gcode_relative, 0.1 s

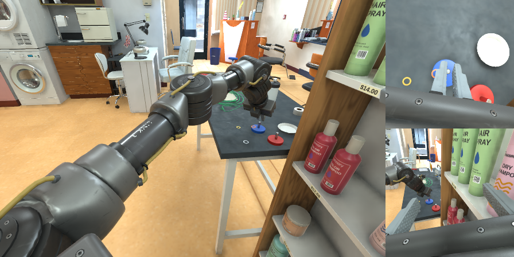R 498 -51 360, 90 44 -7, 44 -85 28, 110. L 840 276 66, 61 1 -79, 3 -100 0, 11. Camera 119 57 438, 66 54 -53, 64 -77 0

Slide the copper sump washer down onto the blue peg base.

T2 G91 G1 X0.0 Y0.0 Z0.0 A0.0 B0.0 C0.0 S8.0
